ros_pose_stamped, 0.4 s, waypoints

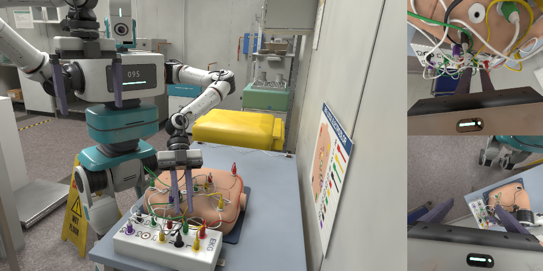R 370 -239 373, 0 0 -100, 0 100 0, 128. L 578 -101 105, 59 -36 -72, 52 86 0, 25. Base. Camera 1048 -482 538, -68 65 -34, 68 73 3
right_pose: {position: {x: 0.3702, y: -0.2394, z: 0.3727}, orientation: {x: 0.001, y: 1.000, z: 0.000, w: 0.000}}
right_gripper: {position: 0.1280}
left_pose: {position: {x: 0.5781, y: -0.1013, z: 0.1046}, orientation: {x: 0.248, y: 0.894, z: -0.100, w: 0.361}}
left_gripper: {position: 0.0246}
base: {forward: 0.0000, left: 0.0000, turn_left: 0.000}

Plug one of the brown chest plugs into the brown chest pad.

right_pose: {position: {x: 0.3693, y: -0.2401, z: 0.3728}, orientation: {x: 0.001, y: 1.000, z: 0.000, w: 0.000}}
left_pose: {position: {x: 0.5542, y: -0.0457, z: 0.1606}, orientation: {x: 0.355, y: 0.889, z: -0.105, w: 0.269}}
base: {forward: -0.0002, left: 0.0000, turn_left: 0.000}
